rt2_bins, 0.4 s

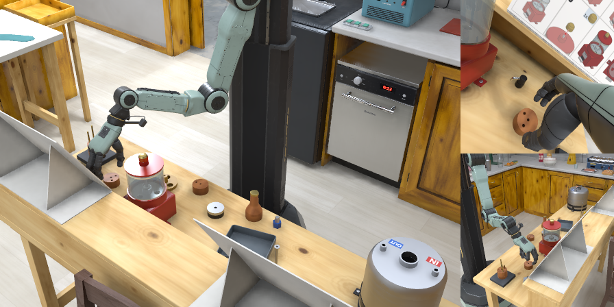R 557 -308 68, 0 0 -100, 95 -31 0, 72, tips 19 11 149, 31 102 150, 8 102 150, -13 48 80. Base. Camera 1813 731 1237, -75 -34 -58, -41 91 -1

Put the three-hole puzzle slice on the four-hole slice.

0 128 128 102 128 128 128 99 128 130 128 128 127 128 128 127 128 128 128 128 128 128 128
